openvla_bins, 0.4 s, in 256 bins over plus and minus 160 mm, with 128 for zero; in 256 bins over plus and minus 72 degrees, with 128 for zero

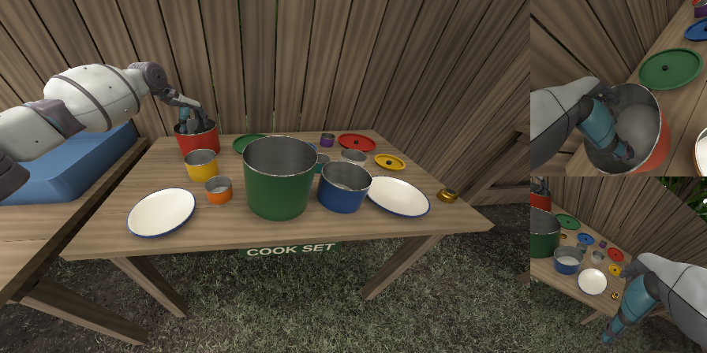R 514 -70 219, 0 78 63, -7 -63 77, 119, tips 21 -14 152, 30 130 154, 6 130 155. L -308 -207 780, -2 77 64, -44 57 -70, 75, tips 21 2 153, 30 -118 154, 6 -69 154. Base. Head -4 39. Camera 437, 0 -77 -63

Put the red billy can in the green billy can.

128 128 128 128 128 128 255 128 128 128 128 128 128 128 128 128 128 130 130 128 128 128 164 129 131 128 128 126 128 128 128 128 128 128 128 128 128
